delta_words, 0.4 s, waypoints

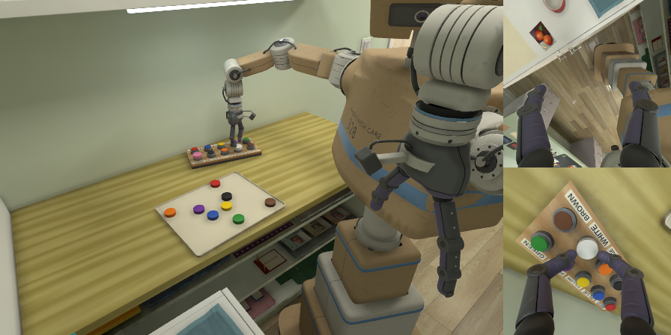R -80 594 1189, 0 100 0, -36 0 -93, 32, tips 0 -24 146, 0 25 147. L 193 291 292, 0 100 0, -17 0 98, 126, tips 0 75 146, 0 -74 147. Base. Camera 661, -2 52 85, 100 3 0

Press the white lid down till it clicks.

R right 0 ccw 1 close 17t500510500i500491500 L right 0 tipaway 0 B500500500
